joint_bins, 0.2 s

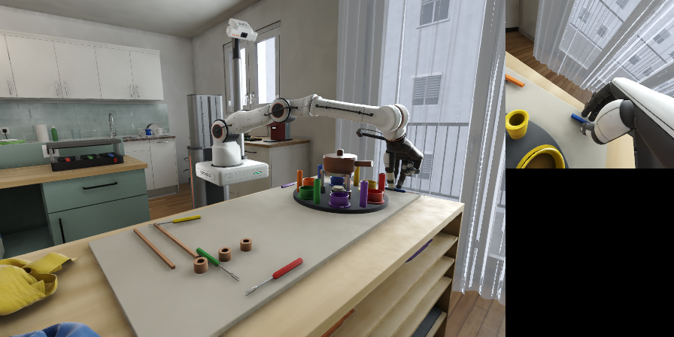R joints -18 69 32 11 87 -111, 747 366 37, 0 -1 -100, -8 100 -1, 12, tips 21 48 177, 34 81 178, 9 82 177, -14 59 82, -31 58 74. Torso joints 511. Base. Camera 1232 -634 315, -81 55 -20, 57 82 -3

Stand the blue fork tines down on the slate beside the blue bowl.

128 126 122 123 136 130 42 128 130 128 127 126 128 128 128 128 128 128 133 128 127 130 128 128 128 128
